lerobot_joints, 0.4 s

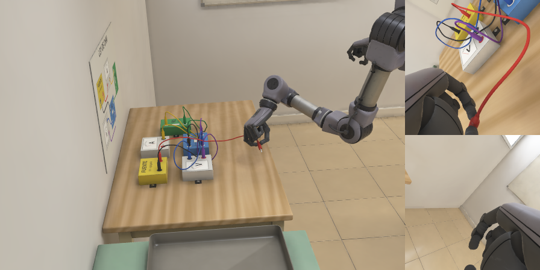R joints 1 14 131 0 -83 15, 470 -340 210, 21 -8 -97, 96 -16 22, 10, tips 16 28 109, 22 64 110, 5 43 74, -11 40 66, -27 37 60. L joints 12 0 93 -41 -103 44, 422 383 89, -37 13 -92, -46 -89 6, 0, tips 14 -35 108, 22 -55 110, 5 -45 63, -12 -42 56, -28 -40 51. Torso joints 599. Base. Camera -661 1637 918, 67 -61 -42, -69 -72 -6
{"right_j1.pos": 0.7, "right_j2.pos": 13.6, "right_j3.pos": 130.6, "right_j4.pos": -0.1, "right_j5.pos": -83.1, "right_j6.pos": 14.5, "right_grip.pos": 11, "right_thumb_x.pos": 15.8, "right_thumb_y.pos": 28.4, "right_thumb_z.pos": 108.6, "right_index_x.pos": 22.4, "right_index_y.pos": 64.1, "right_index_z.pos": 109.8, "right_middle_x.pos": 5.0, "right_middle_y.pos": 43.3, "right_middle_z.pos": 74.2, "right_ring_x.pos": -11.3, "right_ring_y.pos": 40.2, "right_ring_z.pos": 66.1, "right_little_x.pos": -27.0, "right_little_y.pos": 37.4, "right_little_z.pos": 59.6, "left_j1.pos": 11.7, "left_j2.pos": 0.2, "left_j3.pos": 93.2, "left_j4.pos": -40.8, "left_j5.pos": -102.7, "left_j6.pos": 44.0, "left_grip.pos": 0, "left_thumb_x.pos": 13.8, "left_thumb_y.pos": -34.9, "left_thumb_z.pos": 108.1, "left_index_x.pos": 21.5, "left_index_y.pos": -54.6, "left_index_z.pos": 109.8, "left_middle_x.pos": 5.0, "left_middle_y.pos": -44.5, "left_middle_z.pos": 63.0, "left_ring_x.pos": -11.7, "left_ring_y.pos": -42.2, "left_ring_z.pos": 55.7, "left_little_x.pos": -27.6, "left_little_y.pos": -39.6, "left_little_z.pos": 51.3, "t1.pos": 598.8, "forward.pos": 0.0, "left.pos": 0.0, "turn_left.pos": 0.0}

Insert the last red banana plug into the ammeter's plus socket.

{"right_j1.pos": 0.8, "right_j2.pos": 13.5, "right_j3.pos": 130.6, "right_j4.pos": -0.2, "right_j5.pos": -83.1, "right_j6.pos": 14.4, "right_grip.pos": 11, "right_thumb_x.pos": 15.6, "right_thumb_y.pos": 28.0, "right_thumb_z.pos": 108.2, "right_index_x.pos": 22.6, "right_index_y.pos": 64.0, "right_index_z.pos": 109.9, "right_middle_x.pos": 5.0, "right_middle_y.pos": 43.0, "right_middle_z.pos": 73.7, "right_ring_x.pos": -11.4, "right_ring_y.pos": 40.2, "right_ring_z.pos": 66.2, "right_little_x.pos": -27.3, "right_little_y.pos": 37.3, "right_little_z.pos": 59.2, "left_j1.pos": 12.7, "left_j2.pos": 8.4, "left_j3.pos": 108.8, "left_j4.pos": -12.6, "left_j5.pos": -105.5, "left_j6.pos": 40.5, "left_grip.pos": 0, "left_thumb_x.pos": 17.8, "left_thumb_y.pos": -47.9, "left_thumb_z.pos": 102.1, "left_index_x.pos": 20.5, "left_index_y.pos": -42.6, "left_index_z.pos": 102.8, "left_middle_x.pos": 5.0, "left_middle_y.pos": -44.7, "left_middle_z.pos": 62.8, "left_ring_x.pos": -11.6, "left_ring_y.pos": -43.2, "left_ring_z.pos": 55.6, "left_little_x.pos": -27.5, "left_little_y.pos": -40.1, "left_little_z.pos": 51.0, "t1.pos": 598.8, "forward.pos": 0.0, "left.pos": 0.1, "turn_left.pos": 0.0}
